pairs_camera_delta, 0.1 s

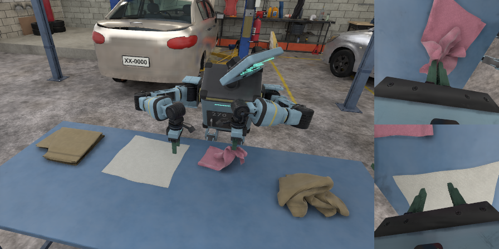R -56 117 1149, -1 86 52, -21 50 -84, 54. L 227 108 1096, -1 85 52, 20 -51 84, 4. Base. Camera 1588, 2 -86 -51

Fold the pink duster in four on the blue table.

R: position x=+21 y=+5 z=-4 rotation rx=+0.0 ry=+1.5 rz=+0.9 | L: position x=+0 y=+0 z=+0 grip=+2
